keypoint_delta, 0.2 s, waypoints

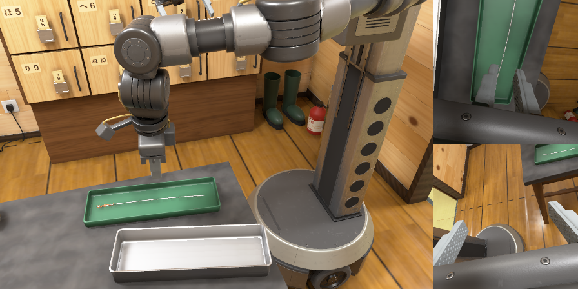R -72 333 994, 43 62 -66, -90 21 -38, 110. L -131 514 589, -4 99 13, -15 -14 98, 22. Camera 627, 0 61 79, 100 0 0

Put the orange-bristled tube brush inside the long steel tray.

R500500500 L476531519509507475509498474
